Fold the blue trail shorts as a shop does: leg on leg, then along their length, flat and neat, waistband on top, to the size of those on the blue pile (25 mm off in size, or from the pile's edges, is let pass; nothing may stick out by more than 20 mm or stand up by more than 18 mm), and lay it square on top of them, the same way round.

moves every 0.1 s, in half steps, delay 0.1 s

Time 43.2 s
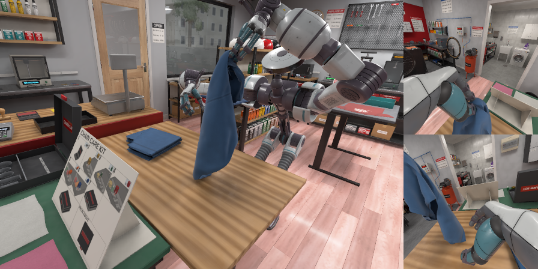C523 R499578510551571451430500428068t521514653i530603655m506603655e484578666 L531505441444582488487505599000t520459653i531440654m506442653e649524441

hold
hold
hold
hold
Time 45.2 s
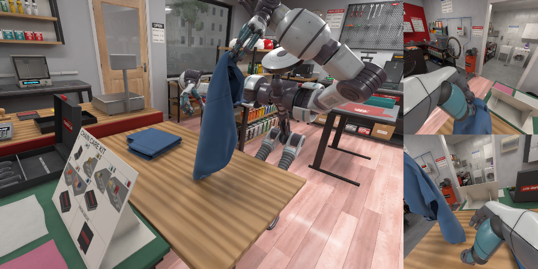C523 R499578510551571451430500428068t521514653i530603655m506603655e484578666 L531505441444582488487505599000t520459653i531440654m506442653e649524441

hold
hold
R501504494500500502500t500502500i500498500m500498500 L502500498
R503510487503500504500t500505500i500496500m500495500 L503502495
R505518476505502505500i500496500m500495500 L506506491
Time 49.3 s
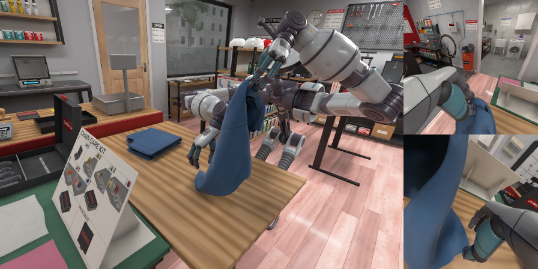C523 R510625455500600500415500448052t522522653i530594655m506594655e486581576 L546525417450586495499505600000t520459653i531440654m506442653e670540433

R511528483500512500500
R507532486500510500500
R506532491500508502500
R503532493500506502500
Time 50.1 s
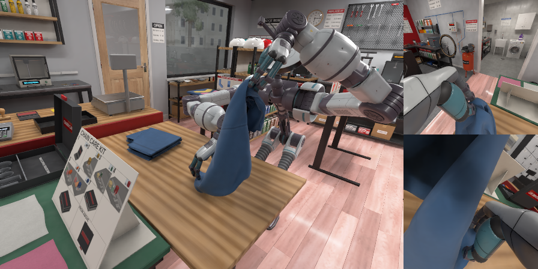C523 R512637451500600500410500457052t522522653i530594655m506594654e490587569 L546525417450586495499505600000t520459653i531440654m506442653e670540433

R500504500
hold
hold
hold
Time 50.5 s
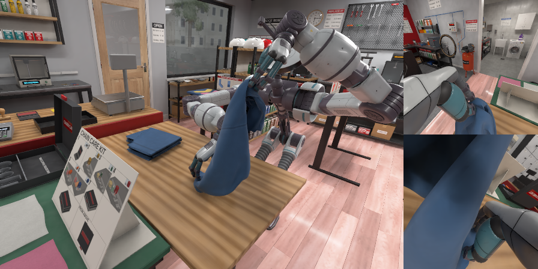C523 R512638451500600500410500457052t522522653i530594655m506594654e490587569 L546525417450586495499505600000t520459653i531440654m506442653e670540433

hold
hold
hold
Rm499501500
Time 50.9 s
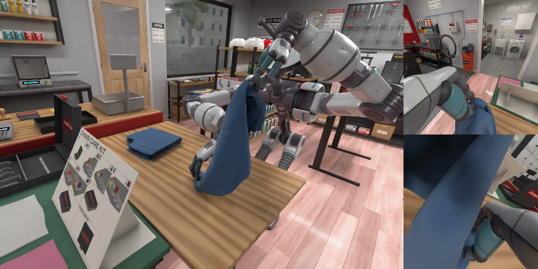C523 R512638451500600500410500457052t522522653i530594655m506594654e490587569 L546525417450586495499505600000t520459653i531440654m506442653e670540433

hold
Rt499499500
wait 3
Rm501500500
hold
hold
R500502500m500499500
R500506500t500500499
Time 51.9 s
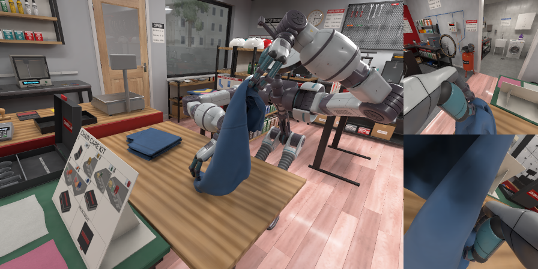C523 R512638451500600500410500457053t521521653i530594655m506595654e490587569 L546525417450586495499505600000t520459653i531440654m506442653e670540433

R500506500
R500506500
Rt501500500
hold
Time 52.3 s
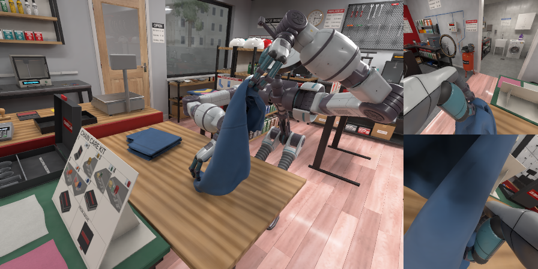C523 R512638451500600500410500457053t521521653i530594655m506594654e490588569 L546525418450586495499505600000t520459653i531440654m506442653e670540433

Rt501500501
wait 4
Rt501501500i500498499
Rt500504500i500495500m500496500
Rt500505500i500495500m500495500
Ri500495500m500495500
Rt500505500i500494500m500495500
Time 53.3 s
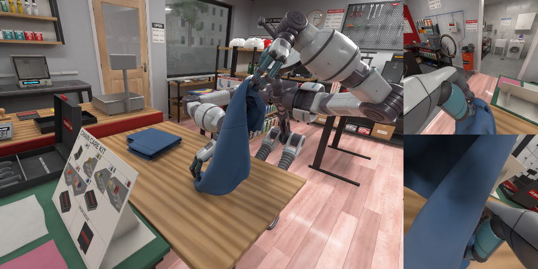C523 R512638451500600500410500457046t521524653i530590655m506590654e490588569 L546525418450586495499505600000t520459653i531440654m506442653e670540433

Ri500495500m500495500
Rt500505500i500495500m500495500
Rt501505500i500494500m500495500
Rt501505500i500494500m500495500
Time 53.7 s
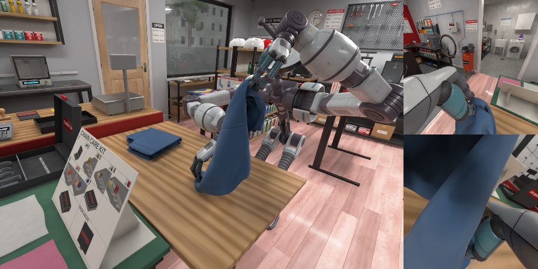C523 R513638451500600500410500457037t521526653i530584655m506584654e490588569 L546525418450586495499505600000t520459653i531440654m506442653e670540433

Rt501506500i500494500m500495500
Rt500506500i500494500m500495500
Rt500507500i500494500m500495500
Rt500507500i500494500m500495500
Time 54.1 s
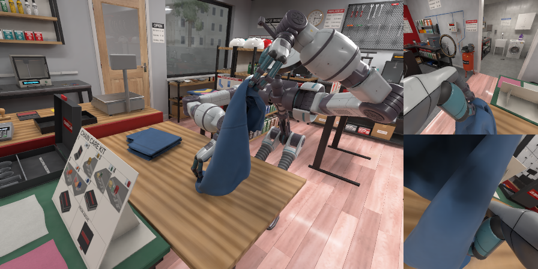C523 R513638451500600500410500457026t521531654i530576655m506578654e490588569 L546525418450586495499505600000t520459653i531440654m506442653e670540433

Rt501507500i500493500m500495500
Rt501507499i500493499m500495500
Rt501508499i500493499m500495500
Rt500508500i500493500m500495500
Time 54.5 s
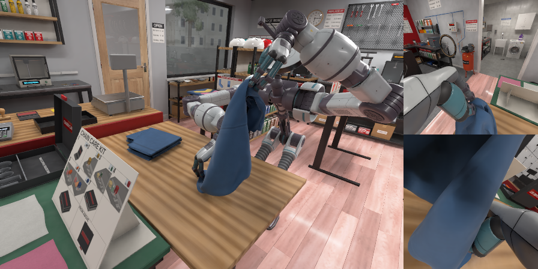C523 R512638451500600500410500457014t521537654i530569655m506572655e490588569 L546525418450586495499505600000t520459653i531440654m506442653e670540433

Rt500502500i500494500m500495500
Ri500493499m500495500
Rt501500499i500494498m500494500
Rm500494499
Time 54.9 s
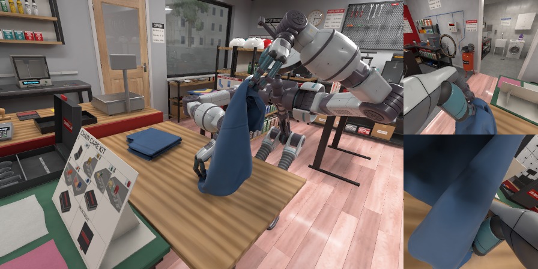C523 R512638451500600500410500457007t520538654i530564655m506566655e490587569 L546525418450586495499505600000t520459653i531440654m506442653e670540433

Rt501507499i500495499m500499499
Rt502518496i499489496m500498498
Rt503528491i499482492m500495496
Rt504532488i498479490m501491495
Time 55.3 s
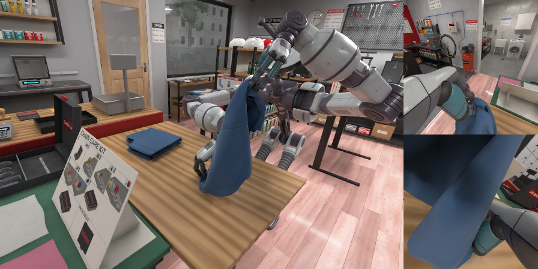C523 R512638451500600500410500457001t520541653i530561654m506563654e490588569 L546525418450586495499505600000t520459653i531440654m506442653e670540433

Ri497481491
Ri495483492
hold
hold
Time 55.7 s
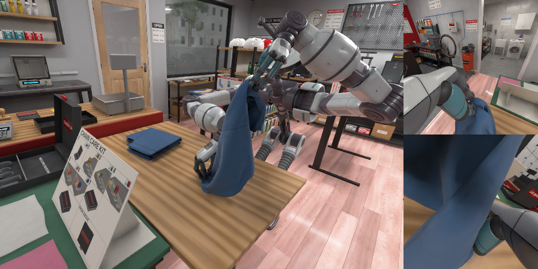C523 R512638451500600500410500457000t519543653i531560654m507562653e490588569 L546525418450586495499505600000t520459653i531440654m506442653e670540433

Rt506530489
hold
hold
hold
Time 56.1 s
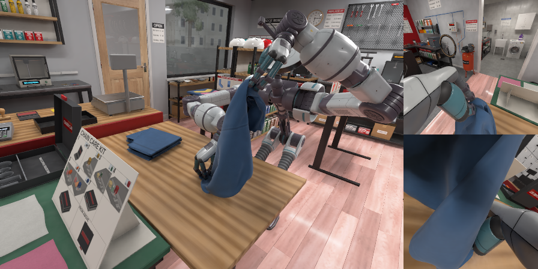C523 R512638451500600500410500457000t519543653i531560654m507562653e490588569 L546525418450586495499505600000t520459653i531440654m506442653e670540433

hold
hold
hold
hold
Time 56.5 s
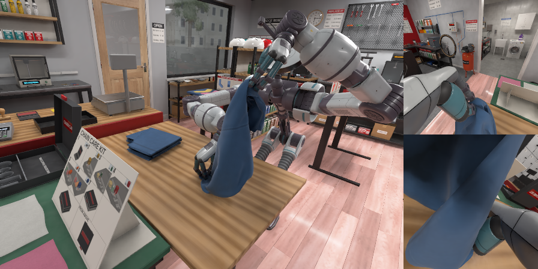C523 R512638451500600500410500457000t519543653i531560654m507562653e490588569 L546525418450586495499505600000t520459653i531440654m506442653e670540433

hold
hold
hold
hold
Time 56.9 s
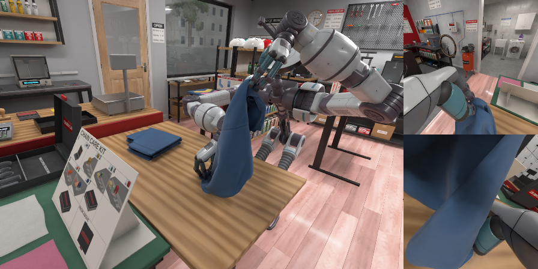C523 R512638451500600500410500457000t519543653i531560654m507562653e490588569 L546525418450586495499505600000t520459653i531440654m506442653e670540433

hold
hold
hold
hold
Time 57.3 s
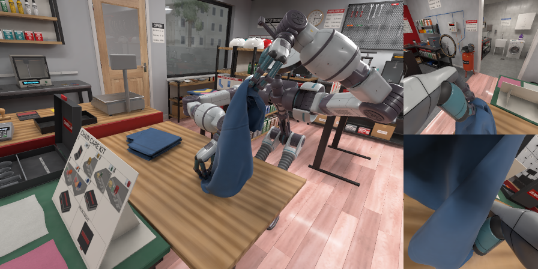C523 R512638451500600500410500457000t519543653i531560654m507562653e490588569 L546525418450586495499505600000t520459653i531440654m506442653e670540433

R498498502 L500500500500502500500
R497490505498498498500
R493478507 L502500498500504500500
R492466512496498499500 L504500499500508500500
R491454514496498499500 L508500498500510500500
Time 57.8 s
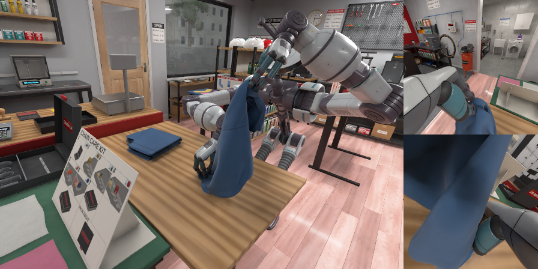C523 R512636452501600499410500456000t519543653i531561654m507562653e489587571 L546525417450587496501505600000t520459653i531440654m506442653e671541433

R487446517495496497500 L508502498500510500500
R484436522493494495500 L506504499502512500500
R477432529493494495500 L508504498502514498500
R472428534493494495500 L507502496502516498500
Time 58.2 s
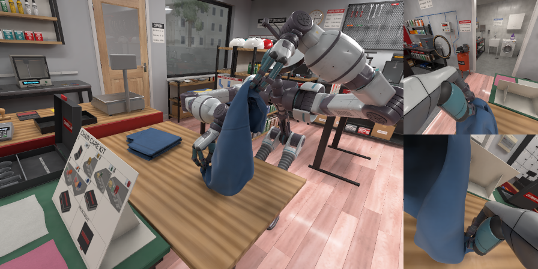C523 R509625455503600495411500453000t519543653i531561654m507562653e486582577 L548526417451587500509505600000t520459653i531440654m506442653e674543432

R469426539491494494500 L509502496500516498500
R468428541490494492500 L509504496500518500500
R464430544490492492500 L508504498502518500500e520504500
R464430544491492494500 L507504496502516498500e520506500
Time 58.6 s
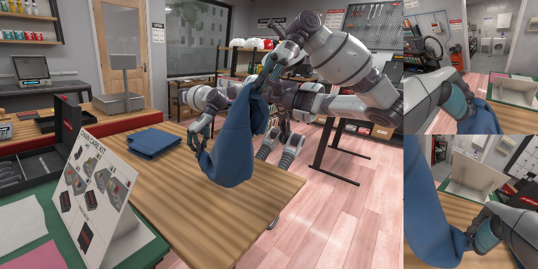C523 R503610463507599489414500450000t519543653i531561654m507562653e481577589 L550527417452588506521505598000t520459653i531440654m506442653e677545432

R463430546491494494500 L509504496502516498500
R463432546491494494500 L509504496502516498500
R460432545491494494500 L509504496502518498500
R462432545491492494500 L508504498500518500500
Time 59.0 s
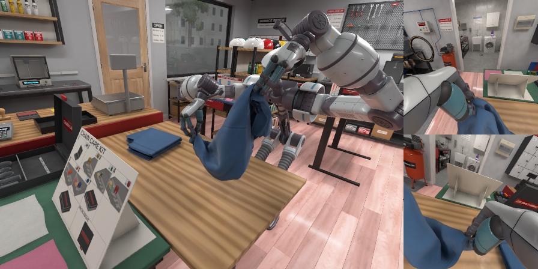C523 R495594472512598482416500445000t519543653i531561654m507562653e478573604 L551528416455589512533504594000t520459653i531440654m506442653e680547432

R464430544490492492500 L507504496500516500500
R466428542490494492500 L509504496502516498500
R467426537491494494500 L509504496502516498500
R470426533493492495500 L507504496502518498500
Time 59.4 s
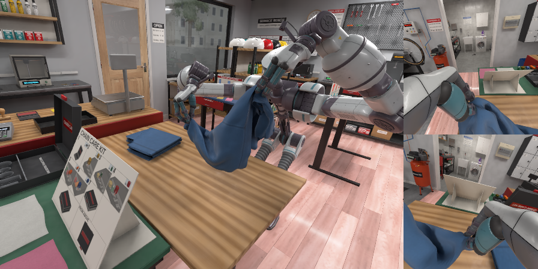C523 R488579481519595476419500441000t519543653i531561654m507562653e476570616 L553529416458589518545503589000t520459653i531440654m506442653e682549431

R472424532495492495500 L507504496502518498500
R473422530495492495500 L507504496502516498500
R475420530495490495500 L508504498502516500500
R477424527495490497500 L508504498500516500500e508502500
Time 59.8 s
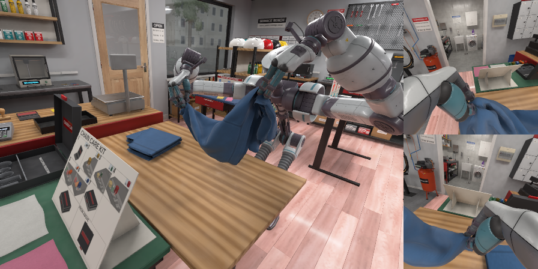C523 R482563488523593472423500436000t519543653i531561654m507562653e476566622 L555531415463590523556502583000t520459653i531440654m506442653e683551431

R479426525495492497500 L507504496500516498500
R482432520497492496500 L507502496502514498500
R485444517497494496500 L505504497502512498500
R488454513498496498500e502476502 L504504497502510498500
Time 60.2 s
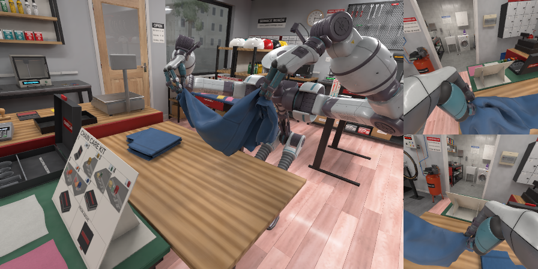C523 R477547493528592471428500431000t519543653i531561654m507562653e477561624 L557532415467590527565501576000t520459653i531440654m506442653e684552431

R490462510498496498500 L504502499
R493472507 L504498499500504500500
R495484507m500492496 L504502499500504500500
R498492502500498500500
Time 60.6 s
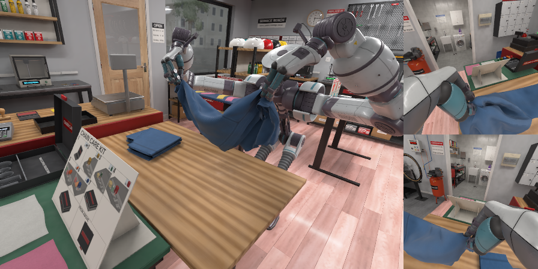C523 R475539495530591470430500429000t519543653i531561654m507562653e477558624 L557532415469591529569500572000t520459653i531440654m506442653e684552431

R498498500
L500498500
hold
hold
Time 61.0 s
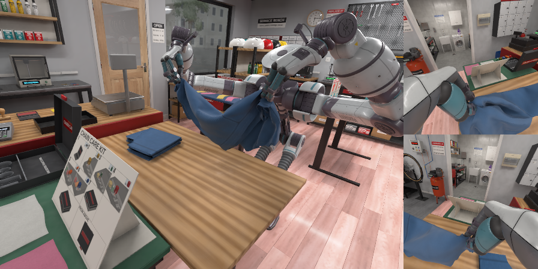C523 R475538495530591471430500428000t519543653i531561654m507562653e477557624 L558533414470590530570500572000t520459653i531440654m506442653e685552431

hold
hold
hold
hold
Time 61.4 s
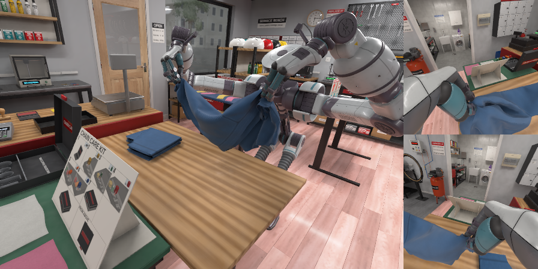C523 R475538496530591471430500428000t519543653i531561654m507562653e477557624 L558532415470590530570500572000t520459653i531440654m506442653e684552431

hold
hold
hold
hold
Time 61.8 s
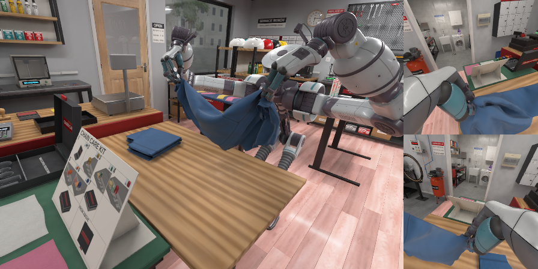C523 R475538496530591471430500428000t519543653i531561654m507562653e477557624 L558532415470590530570500572000t520459653i531440654m506442653e684552431

hold
hold
hold
hold
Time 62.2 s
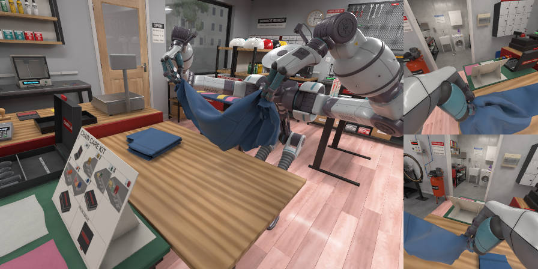C523 R475538496530591471430500428000t519543653i531561654m507562653e477557624 L558532415470590530570500572000t520459653i531440654m506442653e684552431

hold
hold
hold
hold
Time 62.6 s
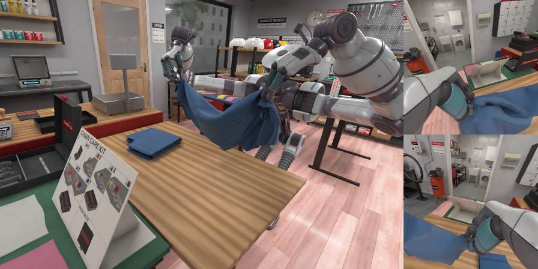C523 R475538496530591471430500428000t519543653i531561654m507562653e477557624 L558532415470590530570500572000t520459653i531440654m506442653e684552431

hold
hold
hold
hold
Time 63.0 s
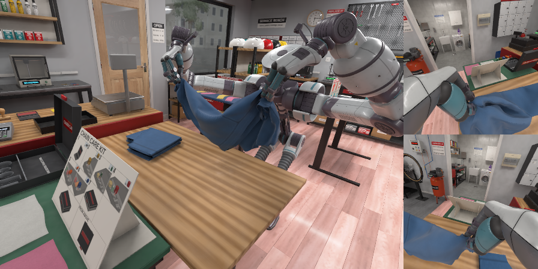C523 R475538496530591471430500428000t519543653i531561654m507562653e477557624 L558532415470590530570500572000t520459653i531440654m506442653e684552431

hold
hold
hold
hold
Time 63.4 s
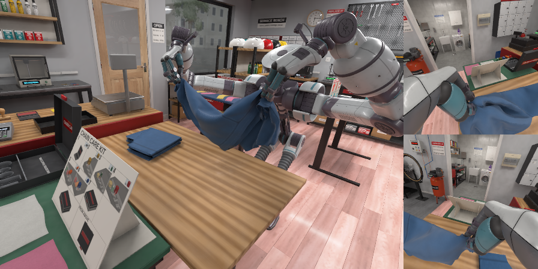C523 R475538496530591471430500428000t519543653i531561654m507562653e477557624 L558532415470590530570500572000t520459653i531440654m506442653e684552431

hold
hold
R498498498 L499498496
R494498493 L496498493
R492500489498500502500 L493500487498500500500
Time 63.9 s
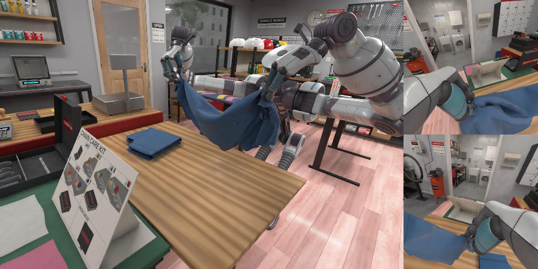C523 R474537495530591471430500428000t519543653i531561654m507562653e477557624 L557532414470590530570500572000t520459653i531440654m506442653e684552431

R487500486 L490500482
R484500481500500502500 L487500478498500500500
R481500477500500502500 L487500474498500498500
R478500472499500504500 L483502467496500499500
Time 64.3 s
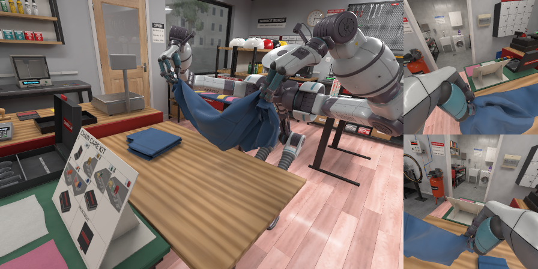C523 R471537492529591471430499428000t519543653i531561654m507562653e477557621 L555532410470591528570501572000t520459653i531440654m506442653e682552431

R474500471499500504500 L482502463496500501500
R471500467499500504500 L479502459496500501500
R468502464499502506500 L477504456494500501500
R463502461499502506500 L472506453494500501500
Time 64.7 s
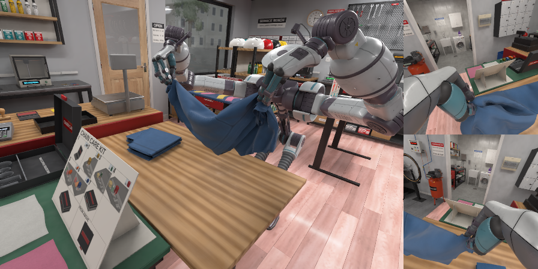C523 R465538485526592470430497428000t519543653i531561654m507562653e477556615 L551533401470592526570503571000t520459653i531440654m506442653e677552431

R463504457499500506500t506530489 L472508451494500501500
R461506457499500506500 L471510449494498499500
R460506455500500508500 L469512447492498500500
R461504457500502508500m500491496 L469512449492500502500e472490504
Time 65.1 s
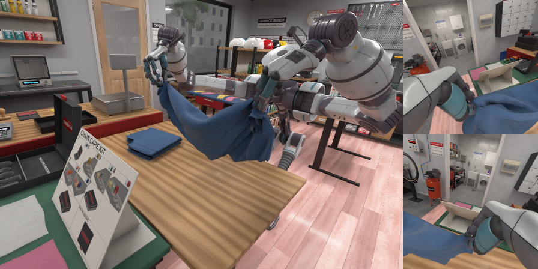C523 R457539476522593471430494428000t519543653i531561654m507562653e478555607 L545535390470593522570505571000t520459653i531440654m506442653e669551431

R461508457500502508500 L470512451492500502500
R461514457498502509500 L471516449492498502500
R458522455498500511500 L467526448490498500500
R454534454500500510500t506531488 L465536448490498500500
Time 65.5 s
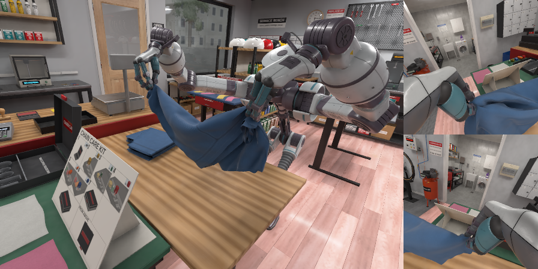C523 R448542466517594470430490429000t519543653i531561654m506561654e480554598 L538539379470594517570509571000t520459653i531440654m506442653e662550431

R456542454500502510500 L463542450490498502500
R463548461498502511500 L468548455490498502500
R474550471498502511500 L474550464490500500500
R485554485 L485552478492500500500e502520498
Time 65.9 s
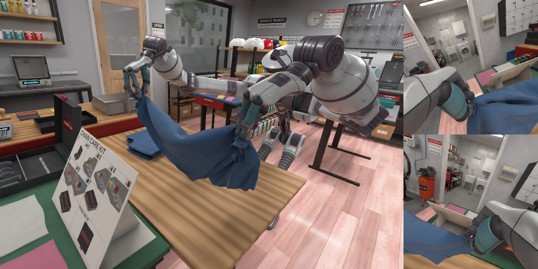C523 R439551457510595471431485429000t519543653i531561654m506561654e482556590 L531549368470595510569514571000t520459653i531440654m506442653e654553432

R495556495499500504500 L494554491494498501500
R500564502499500504500 L502562498
R503566504 L503570504498500500500
R503568504 L503572504
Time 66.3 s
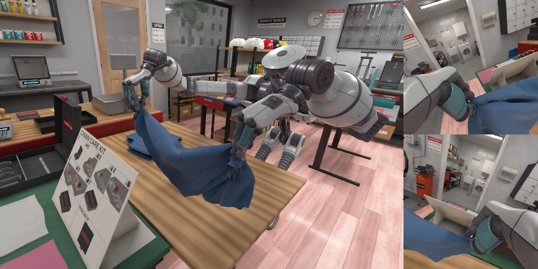C523 R438564456506595470431482429000t519543653i531561654m506561654e480563592 L529562366470595506569517571000t520459653i531440654m506442653e656559431

R503562505 L505568505
R510550510502500498500 L508554509502500500500e526524497
R518538519501500496500 L515542513e528518496
R529528531503500495500 L525532523504500497500e534516497
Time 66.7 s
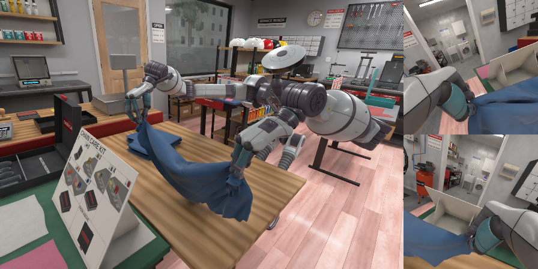C523 R439577457507595471431484430000t519543653i531561654m506561654e479570596 L530576367471595506569517571000t520459653i531440654m506442653e661567430

R539524539 L536528536505500497500e546512497
R545524548505500497500e492510551 L546524546505500497500
R550522553505498495500e493508555 L551522551505502497500
R554518554505498495500e494504558 L554520554505502495500
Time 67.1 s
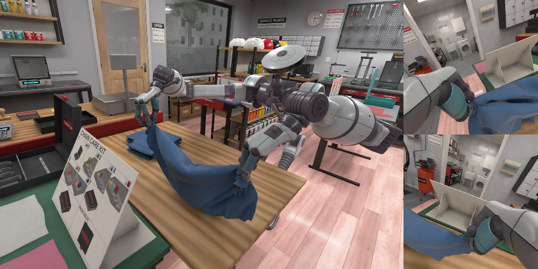C523 R448583466509596473430487429000t519543653i531561654m506561654e477574606 L538582375472596509569514571000t520459653i531440654m506442653e672570429

R552522555505500495500 L556522556505500495500
R549524549505500495500 L552524553505500495500
R546524546505498495500 L548524547507502494500
R544526544505498495500 L544524546
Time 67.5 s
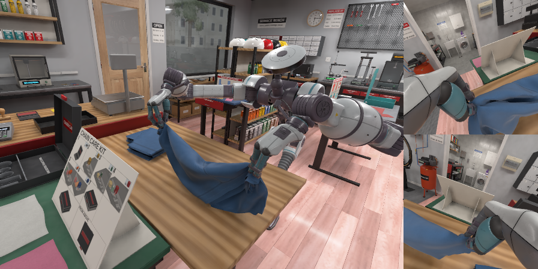C523 R459588477512596475430490429000t519543653i531561654m506561654e476576618 L549587387475596511569510571000t520459653i531440654m506442653e686573430

R539524543505500495500 L544524544505500497500
R539524541505500495500 L543522542505500495500e547500509
R539522539505498495500 L541520539505500495500e545494509
R534520538 L536520536505500497500
